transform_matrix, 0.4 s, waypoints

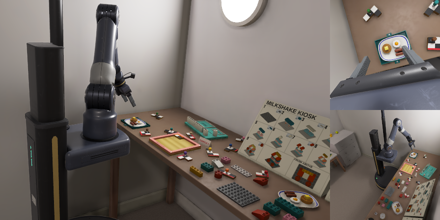R 399 279 128, 50 -6 -86, -12 -99 0, 90. Base. Camera -535 -1084 609, 63 71 -30, 76 -64 8
matrix: 0.856 -0.124 0.501 0.399 -0.107 -0.992 -0.063 0.279 0.505 0.000 -0.863 0.128; gripper: 0.090
base: 0.000 0.000 0.000

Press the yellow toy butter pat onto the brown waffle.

done
